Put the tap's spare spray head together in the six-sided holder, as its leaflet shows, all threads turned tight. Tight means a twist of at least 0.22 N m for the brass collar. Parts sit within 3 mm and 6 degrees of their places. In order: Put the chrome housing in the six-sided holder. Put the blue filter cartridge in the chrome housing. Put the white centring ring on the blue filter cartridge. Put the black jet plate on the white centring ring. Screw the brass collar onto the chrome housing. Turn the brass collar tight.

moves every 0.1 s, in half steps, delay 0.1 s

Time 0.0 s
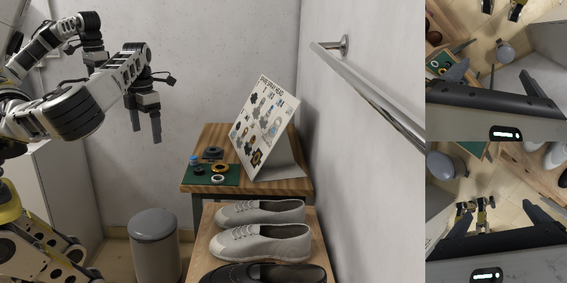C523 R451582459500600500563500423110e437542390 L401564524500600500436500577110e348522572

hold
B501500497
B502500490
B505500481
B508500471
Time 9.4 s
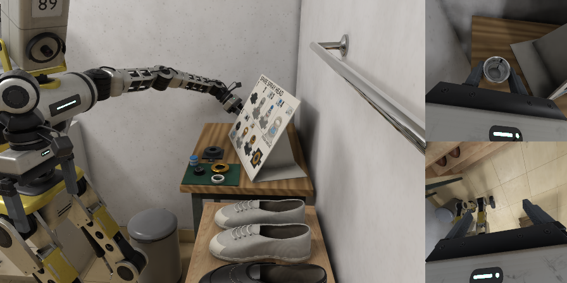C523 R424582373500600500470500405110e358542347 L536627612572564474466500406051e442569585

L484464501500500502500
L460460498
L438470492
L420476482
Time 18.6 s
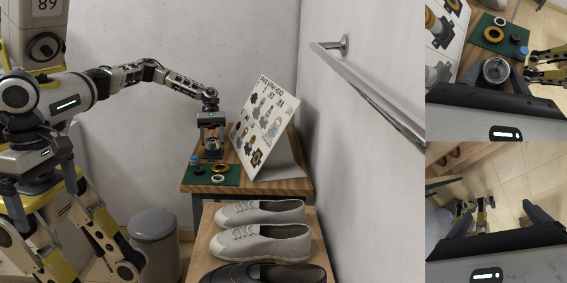C523 R424582373500600500470500405110e358542347 L494624538504564423400501495063e427562594

hold
L500488500502498500500
L498474500504498501489
L498458500510500502500
L496446497518500502500
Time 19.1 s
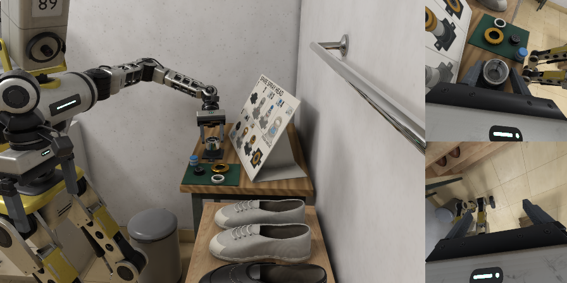C523 R424582373500600500470500405110e358542347 L494621537505565424400500494052e425562595

L487444485528500503500
L475452471534500505500
L466472457538498503500
L461490450538498503500
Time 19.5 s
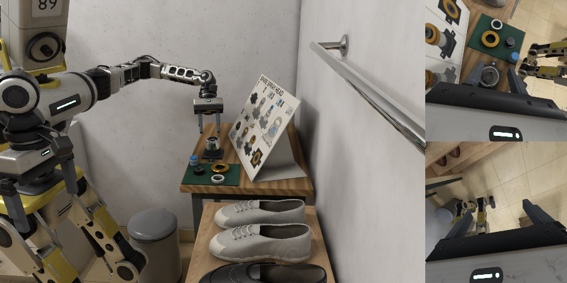C523 R424582373500600500470500405110e358542347 L491610534503578438400499494052e423560596

L457506447536498503500
L459518447536498503500
L463532452536498503500
L469544461536498503500
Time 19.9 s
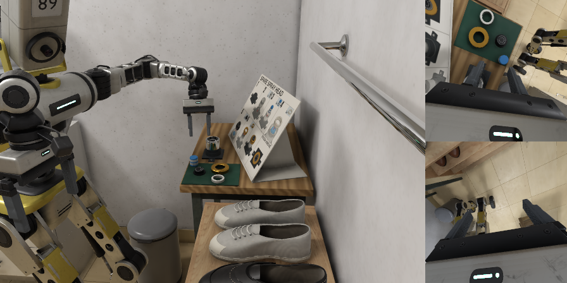C523 R424582373500600500470500405110e358542347 L483611523502592462400499492052e429560593

L478552477536498503500
L487550491536498503500
L494538501532498502500
L497524504524500501500e534502474
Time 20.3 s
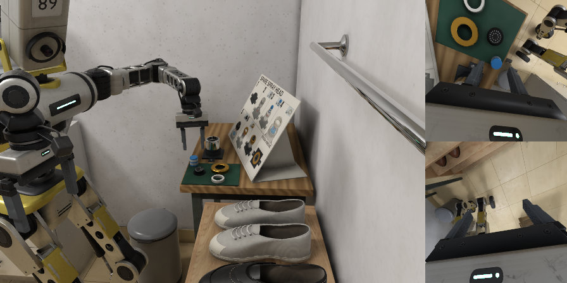C523 R424582373500600500470500405110e358542347 L478621517501599489400500491052e441563586

L499510504512500500500e517494487
hold
hold
L500500500500500500500
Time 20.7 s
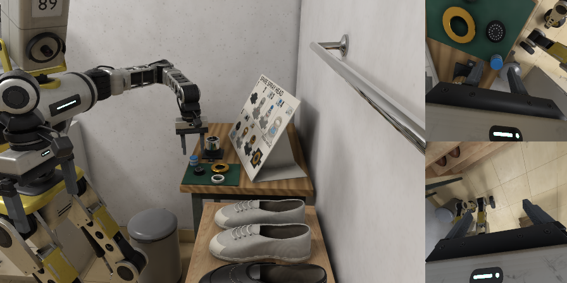C523 R424582373500600500470500405110e358542347 L477624518500600500400500490052e446563583

hold
hold
L498512498
L499522496
L500522498
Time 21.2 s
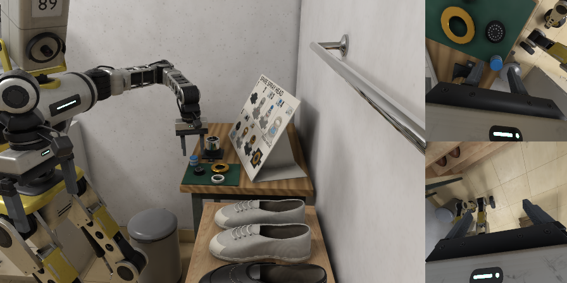C523 R424582373500600500470500405110e358542347 L477626518500600500400500490052e446563583

L500516500
hold
hold
L500500500
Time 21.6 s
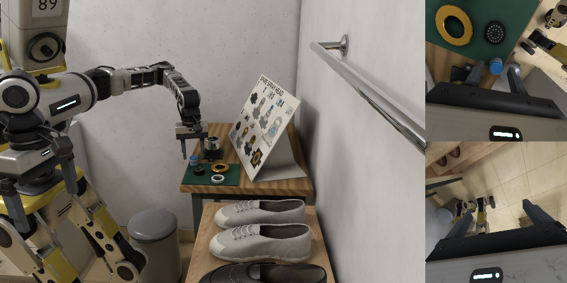C523 R424582373500600500470500405110e358542347 L477629518500600500400500490052e446564582

hold
L500500500500500500466
hold
hold
hold
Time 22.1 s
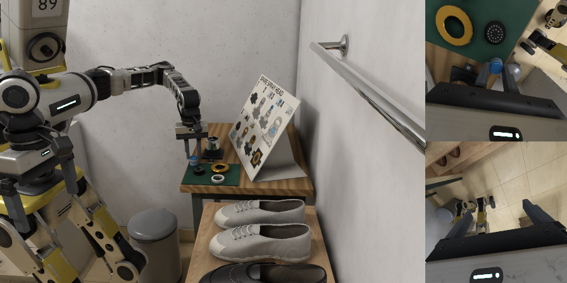C523 R424582373500600500470500405110e358542347 L477629518500600500400500490028e446564582

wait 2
L500482500
L502462502
L507442507
L513430517
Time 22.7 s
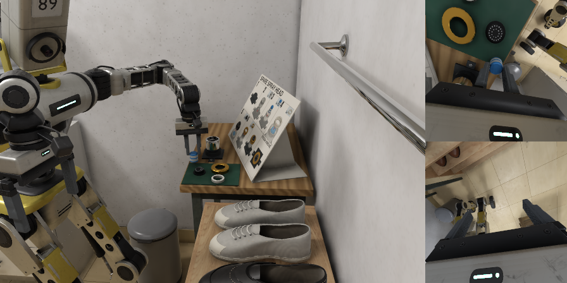C523 R424582373500600500470500405110e358542347 L477623518500600500400500490028e446563582

L526432534
L539442550
L549460563
L552478567
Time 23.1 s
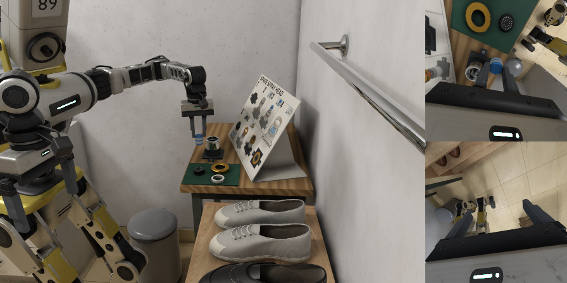C523 R424582373500600500470500405110e358542347 L484609526500600500400500490028e443560585

L549496563
L539508550
L524514531
L511516514
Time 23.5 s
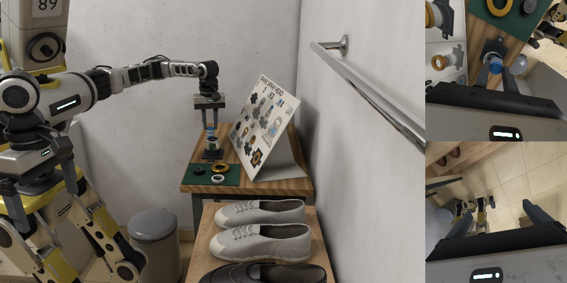C523 R424582373500600500470500405110e358542347 L493609539500600500400500490028e440560587

L503512505
hold
L500500500
hold
L500500500
hold
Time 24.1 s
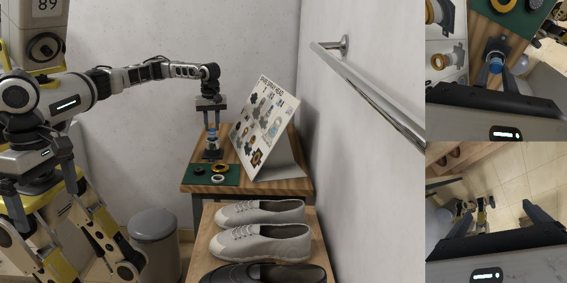C523 R424582373500600500470500405110e358542347 L494611540500600500400500490028e440560587

hold
L500512500
L500524500
L500528500
L500524500
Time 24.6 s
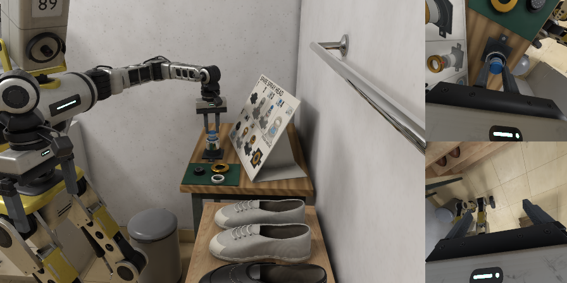C523 R424582373500600500470500405110e358542347 L494613540500600500400500490028e440561587

L500520500
L500516500
L500512500
L500510500
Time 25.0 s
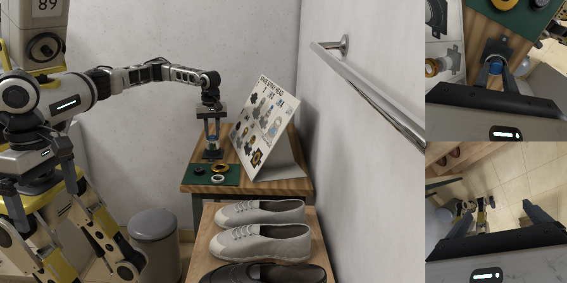C523 R424582373500600500470500405110e358542347 L494618540500600500400500490028e440562587

hold
hold
hold
L500500500500500500512
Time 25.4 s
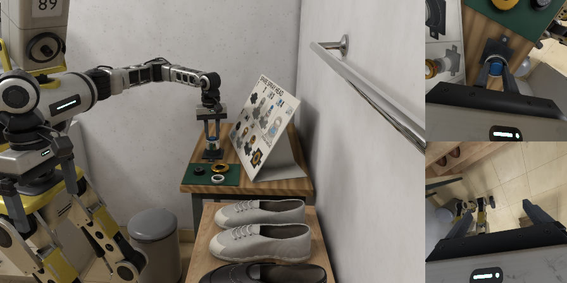C523 R424582373500600500470500405110e358542347 L494619540500600500400500490028e440562587

hold
hold
hold
hold
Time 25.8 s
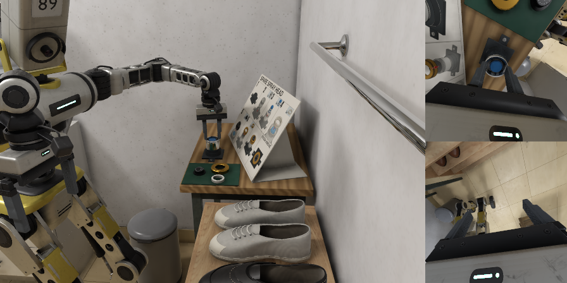C523 R424582373500600500470500405110e358542347 L494619540500600500400500490040e440562587

hold
L500484488500500500522
L501470472
L505472444e536490474
L506484420e553492457
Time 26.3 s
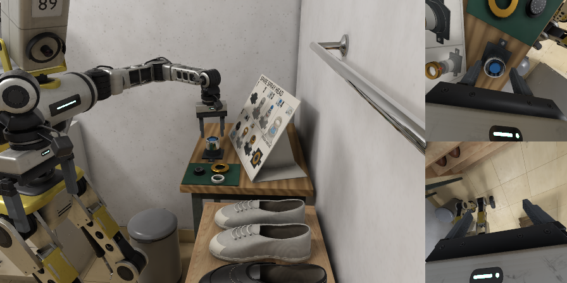C523 R424582373500600500470500405110e358542347 L495615536500600500400500490062e441562586

L507494402e559498446
L506502395e561500441
L507510393e558504434
L506516395
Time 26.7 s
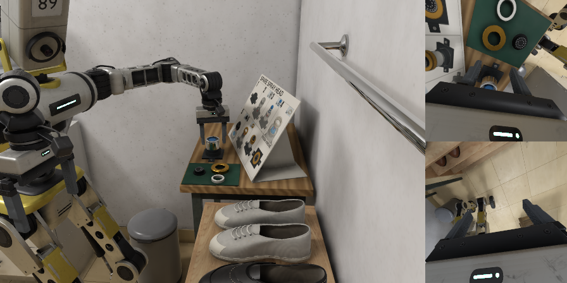C523 R424582373500600500470500405110e358542347 L496614514500600500400500490062e454561575

L506530399
L506542407
L504552429
L503556454
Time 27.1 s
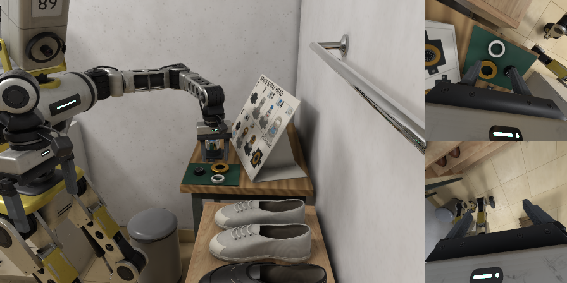C523 R424582373500600500470500405110e358542347 L497622493500600500400500490062e464564559

L500546478
L502530492
L500514498500502500500
hold
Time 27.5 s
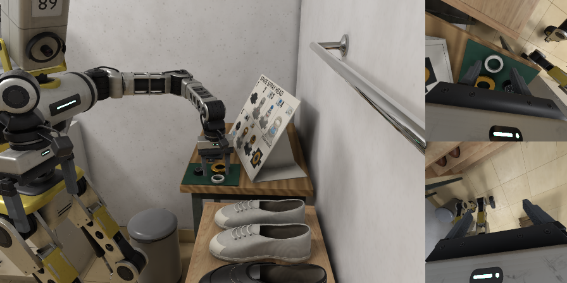C523 R424582373500600500470500405110e358542347 L498630489500600500400500490062e467568553

hold
L500500502
hold
hold
hold
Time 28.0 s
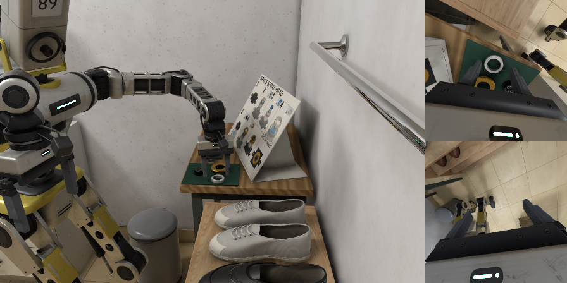C523 R424582373500600500470500405110e358542347 L498631489500600500400500491062e467568553

L504510501
L509518504
L507520504
L502514500
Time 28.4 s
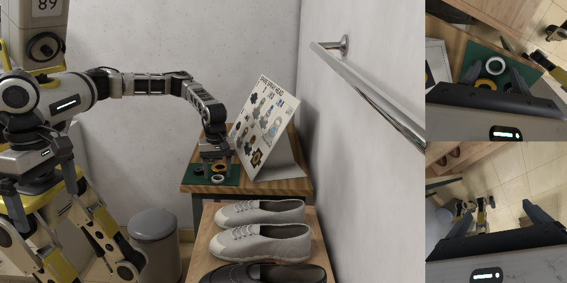C523 R424582373500600500470500405110e358542347 L499633489500600500400500491062e467569553

hold
hold
hold
L500500500498500500470
hold
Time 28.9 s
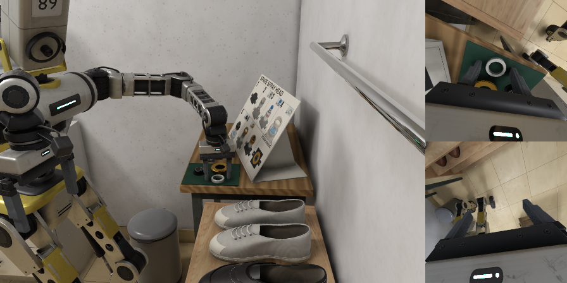C523 R424582373500600500470500405110e358542347 L499634489500600500400500491062e467570553

L500500500
hold
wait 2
L500478502
L499456506
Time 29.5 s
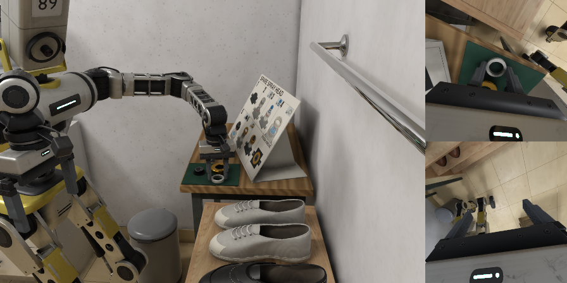C523 R424582373500600500470500405110e358542347 L499634489500600500400500491041e467570553

L498434522
L497426544
L494432570
L492448590
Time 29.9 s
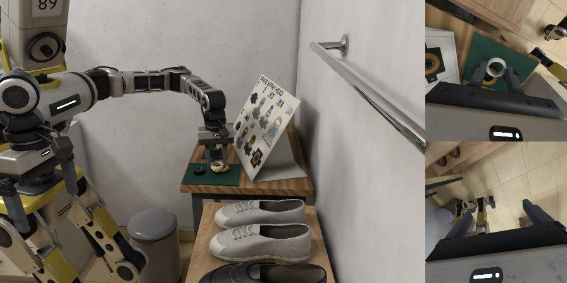C523 R424582373500600500470500405110e358542347 L498622494500600499400500491041e465565558

L492466604
L491478608
L491488610
L491496608
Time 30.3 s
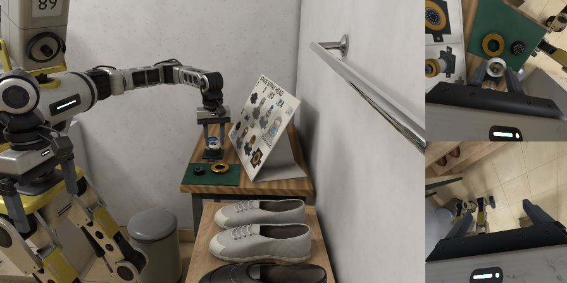C523 R424582373500600500470500405110e358542347 L497613516500600499400500491041e454562574

L491504596
L493510576
L495516548
L497518526
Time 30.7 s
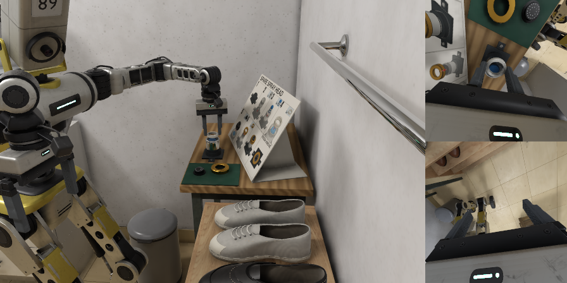C523 R424582373500600500470500405110e358542347 L495613536500600499400500491041e442561586

L500512512
hold
hold
hold
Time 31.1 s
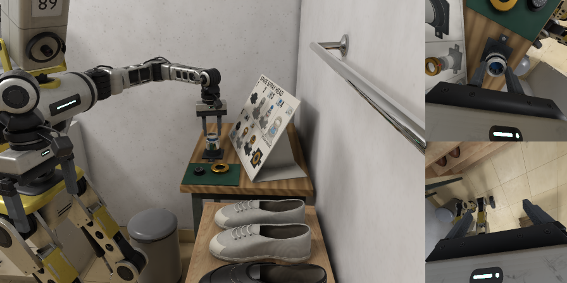C523 R424582373500600500470500405110e358542347 L494616540500600500400500491041e440562587

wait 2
L500504498
L500508498
L500512500
L500512500
L500510500
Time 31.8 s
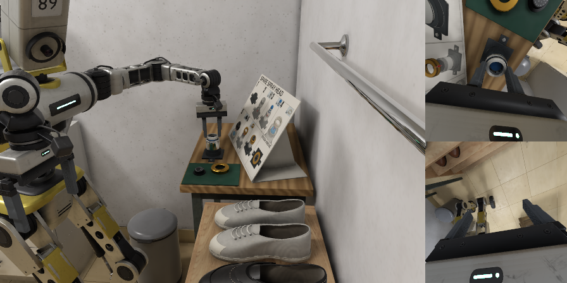C523 R424582373500600500470500405110e358542347 L494617540500600500400500491041e440562587

L500508500
hold
hold
hold
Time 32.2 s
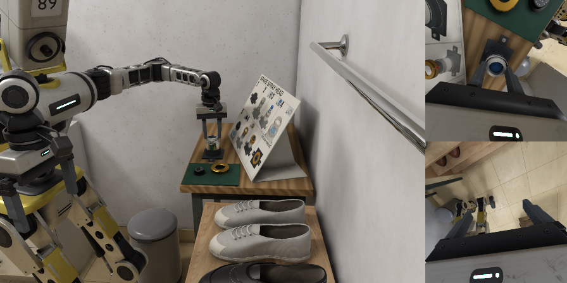C523 R424582373500600500470500405110e358542347 L494618539500600499400500491041e440562587

L500502500
L500498500
hold
hold
